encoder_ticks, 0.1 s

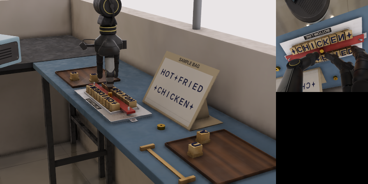R joints 24 33 -6 131 9 16 -75, 477 -237 86, 0 -1 -100, 79 62 -1, 15, tips 0 -20 175, 30 98 174, 0 18 178, -30 99 174. Torso joints 557. Camera -701 -1039 535, 82 47 -33, 50 -87 0
2322,2425,1982,3534,2148,2236,1191,15,0,-20,175,30,98,174,0,18,178,-30,99,174,557

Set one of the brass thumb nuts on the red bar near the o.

2318,2414,1977,3533,2144,2249,1194,17,0,-20,175,30,115,164,0,18,178,-30,119,162,557
